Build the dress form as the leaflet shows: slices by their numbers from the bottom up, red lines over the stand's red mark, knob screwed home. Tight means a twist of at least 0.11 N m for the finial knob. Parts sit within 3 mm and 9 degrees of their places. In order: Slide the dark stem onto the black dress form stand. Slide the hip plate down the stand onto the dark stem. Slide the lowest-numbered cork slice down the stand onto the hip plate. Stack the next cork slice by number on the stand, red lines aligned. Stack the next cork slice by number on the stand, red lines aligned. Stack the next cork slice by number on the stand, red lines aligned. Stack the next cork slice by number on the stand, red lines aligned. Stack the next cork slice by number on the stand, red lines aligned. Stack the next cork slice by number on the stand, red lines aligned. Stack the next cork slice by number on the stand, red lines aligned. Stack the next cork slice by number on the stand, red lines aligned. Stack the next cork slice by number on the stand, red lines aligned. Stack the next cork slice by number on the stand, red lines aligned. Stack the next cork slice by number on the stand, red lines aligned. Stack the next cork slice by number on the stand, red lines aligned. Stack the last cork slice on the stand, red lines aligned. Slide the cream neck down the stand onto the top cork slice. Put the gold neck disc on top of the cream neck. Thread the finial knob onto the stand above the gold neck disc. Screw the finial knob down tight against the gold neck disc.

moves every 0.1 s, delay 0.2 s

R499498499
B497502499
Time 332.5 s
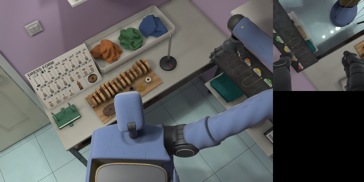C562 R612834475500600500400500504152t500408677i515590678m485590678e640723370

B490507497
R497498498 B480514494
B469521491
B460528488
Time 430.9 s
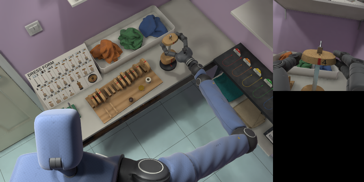C562 R534849518445500584584492554097t500438677i515556678m485559678e600807344

R498554499e474527511
R498550499e474526511
R498543499
R499533499
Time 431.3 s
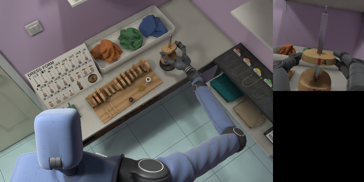C562 R534872518445500584583493555097t500438677i515556678m485559678e591817347

R499518499
R499509499
hold
hold
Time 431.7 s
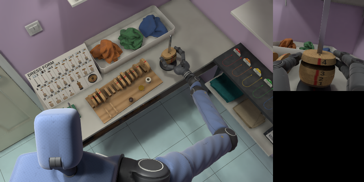C562 R534882518445499584584492554097t500438677i515556678m485559678e585822349

R499500499
hold
Rt500505500i500496500m500495500
R499500498t500502500i500499500m500498500
R500500497t500499500i500501500m500501500
R501500496t500498500i500502500m500502500
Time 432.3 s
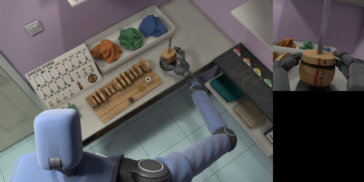C562 R534882518446499584584492554097t500438677i515556678m485559678e585822349

R501500496t500496500i500503500m500503500
R501499496t500496500i500504500m500503500
R501497495t500496500i500507500m500504500
R503495491t500498500i500506500m500504500
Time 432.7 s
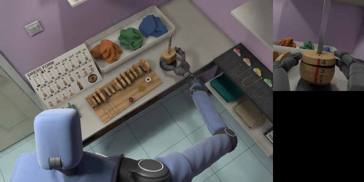C562 R534883517446500584584492554104t500435677i515559678m485563678e586822348

R506492486m500502500
R508487476499497497500
R507480467499494493500m500499500e534470481
R499473462497489485500
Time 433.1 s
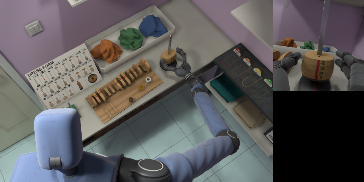C562 R537881513445500584584492554111t500432677i515565678m485567678e591819342

R486470461496485479500
R473471467495481474500e533445498
R461477473493478471500e519459507
R453482481493477471500e506472519
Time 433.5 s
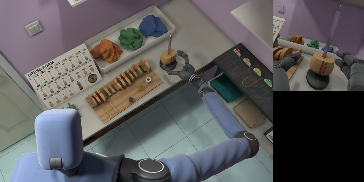C562 R534872498435517574571477567111t500432677i515566678m485566678e609798337

R449488485493478471500e496483530
R445492489493479471500e488483544
R443494492493479471500
R440497494493479471500
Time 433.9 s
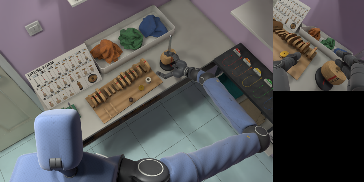C562 R516867489430549553536460584111t500432677i515566678m485566678e609790346

R439500496492479471500
R439502497493480471500e454470581
R442503498493481472500e447470579
R448505497494482474500e442472574
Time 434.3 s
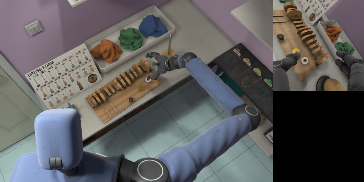C562 R493868486444577530495461592111t500432677i515566678m485566678e595780373

R452507496494483476500e437476568
R454508496495485477500e433479562
R456510496495486478500
R458511495496486478500
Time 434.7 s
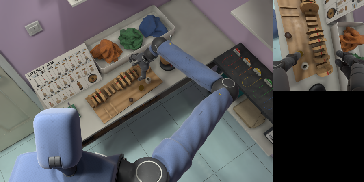C562 R475872484465592515464472589111t500432677i515566678m485566678e578772393

R460512495496486479500e423482546
R462515495496488481500e422474542
R471514497497491485500e434473532
R484510498499495491500e458481519
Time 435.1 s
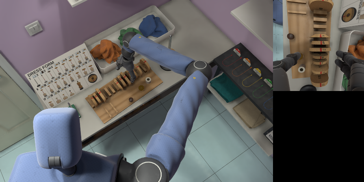C562 R459877481491599506442490581111t500432677i515566678m485566678e550766413

R495505499500498496500e480492508
R499502498e492497503
Re496500501
hold
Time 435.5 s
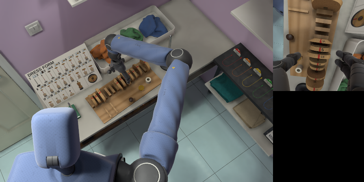C562 R452883480504600503434500575111t500432677i515566678m485566678e531757421

hold
R498499500
R499500500t500503500i500498500m500497500
R498507500t500504500
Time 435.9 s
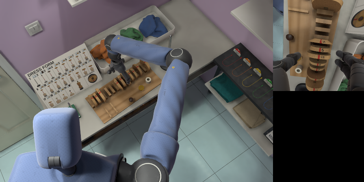C562 R451883480504600503434500575111t500432677i515566678m485566678e530757421

R497517499500499500500t500502500m500498500
R496530499t500504500i500497500m500496500
R496538499t500501500i500499500m500499500
R497534499t500503500i500497500m500497500
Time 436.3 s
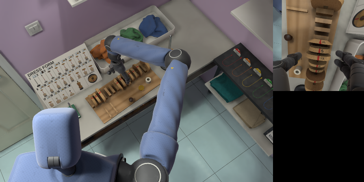C562 R451886480504600503434501575106t500435677i515564678m485564678e529759421

R499522499501500501500t500499500i500501500m500502500
R500510499i500501500
R500503499501500500500t500498500m500502500
R499499499
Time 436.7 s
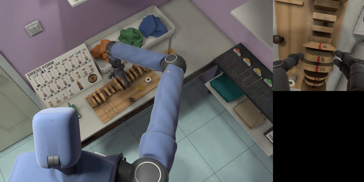C562 R450900481504600503433500575103t500437677i515563678m485562678e526769420

hold
hold
hold
Rt500509500i500493500m500492500
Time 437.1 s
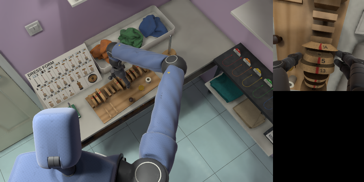C562 R450901480504600504433500575105t500435677i515563678m485563678e526769420

Rt500513500i500489500m500488500
Ri500489500m500488500
Rt500496500i500488500m500499500
Rt500495500i500501500m500499500
Rt500500501i500501500m500497500
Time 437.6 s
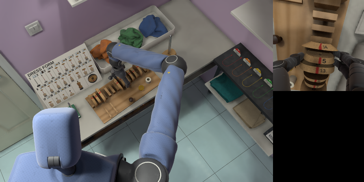C562 R450901480504600504434500575088t500444677i515554678m485555678e526769420

Rt500505500i500499500m500495500
hold
Rt500506500i500495500m500493500
Rt500506500i500495500m500492500
hold
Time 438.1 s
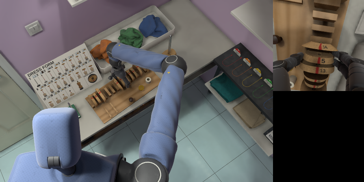C562 R450901480504600504434500575088t500442677i515551678m485553678e526769420

Rt500507500
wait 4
R499496499e498497501
R498492499e498494502
R498482499
R498472499i500495499
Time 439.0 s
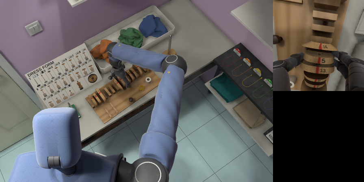C562 R450900480504600504434500575086t500443677i515551679m485551678e526767420

R500458500500500501500
R503451501500502503500
R510444505501505508500i500492500m500500499e538474491
R518442509502509513500e552475484
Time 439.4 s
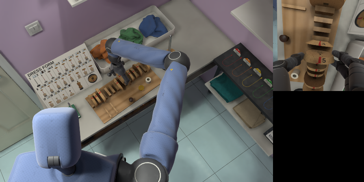C562 R451885481502600504434498575084t500444677i515552678m485548678e532759420

R525446512503513518500e563479476
R528453513504515521500e569490467
R532457515504515523500
R535457517504516524500
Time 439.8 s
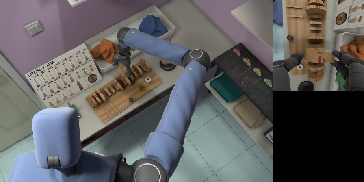C562 R459863486481598510450482585084t500444677i515552678m485548677e557750412

R539458519505517525500
R544458520506518527500
R548458522506519529500e559524439
R551458523506520530500e551527439
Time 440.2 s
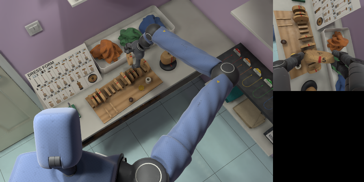C562 R472848493457588521476466591084t500444677i515552678m485548677e578753398

R552460523507521531500e543532440
R554466522507522532500e536538439
R556471521507522532500e528541441
R558478519508522531500e520543447
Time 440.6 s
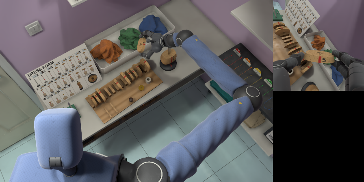C562 R495829505433558545524459588084t500444677i515552678m485548677e603766369

R558484517508521530500e513544451
R554495514507520529500e505547458
R548503512507520528500e497549465
R541512509507518525500
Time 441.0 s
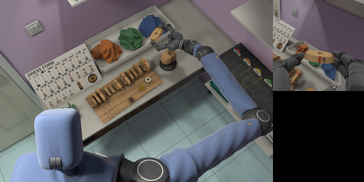C562 R515821513431530566558469575084t500444677i515552678m485548677e609778354

R534519506506516521500
R523521503505512516500
R512516501503507509500
R505508500502504504500
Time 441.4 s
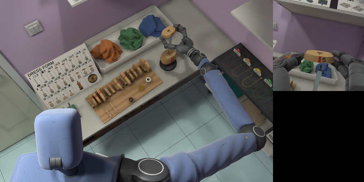C562 R532826517442505581580488558084t500444677i515552678m485548677e608795342

hold
hold
hold
hold
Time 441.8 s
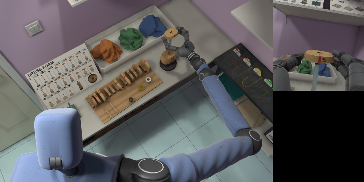C562 R534829518445500584584492554084t500444677i515552678m485548677e605802340

hold
R498500499502500502500
R497502499504500503500
R497505498504499504500
R498504498503499503500
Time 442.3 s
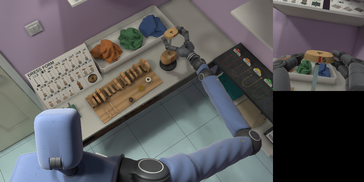C562 R534829518446497584584492554084t500444677i515552678m485548677e604804340

R498504498502500502500
R498504499
R498504499
R499503499
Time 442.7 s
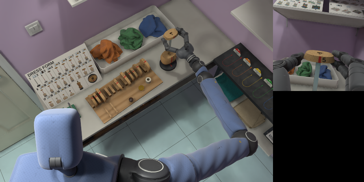C562 R534831517445493583584494555084t500444677i515552678m485548677e602807340

R499503499
R499503500
R499504500e499500504
R499504499e499500504
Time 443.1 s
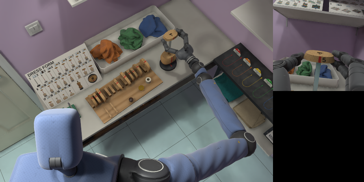C562 R534834517445492583584494554084t500444677i515552678m485548677e601808340

R499503499
R499503499
R498503499
R498503499
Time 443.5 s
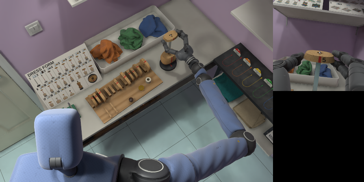C562 R534836518445492583584494554084t500444677i515552678m485548677e601809340

hold
Ri500493499m500501501
hold
hold
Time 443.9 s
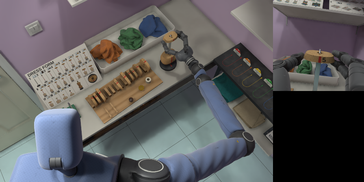C562 R534838517445492583584494554084t500444677i515552678m485548677e600809340

hold
hold
R499497499
hold
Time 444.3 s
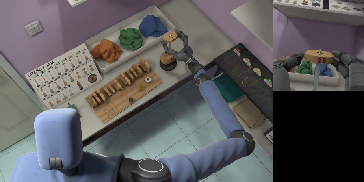C562 R534838517445492583584494554084t500444677i515552678m485548678e600809340

hold
hold
R498505499
R498514499
R498528499
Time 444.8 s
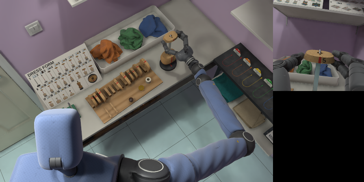C562 R534837517445492583584494554084t500444677i515552678m485548678e600809340

R499538500
R499546499e481519509
R498548499
R499547499
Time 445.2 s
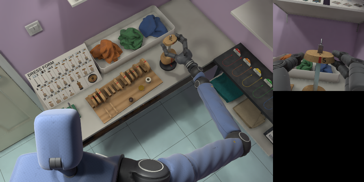C562 R534851518445492583584494554084t500444677i515552678m485548678e594816342

R498546499
R498538499
R498528499
R499516499
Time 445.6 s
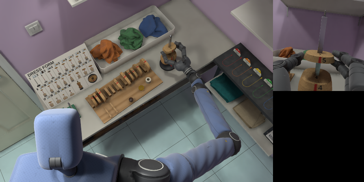C562 R534871518445492583583494555084t500444677i515553678m485548678e585824345

R499507499
hold
hold
hold
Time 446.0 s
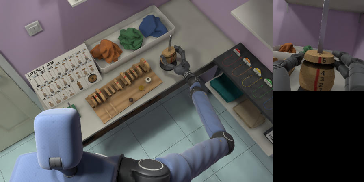C562 R534877518445492583584493554084t500444677i515553678m485549678e583827345

R499499500
hold
hold
R499499498t500503500i500495500m500499500
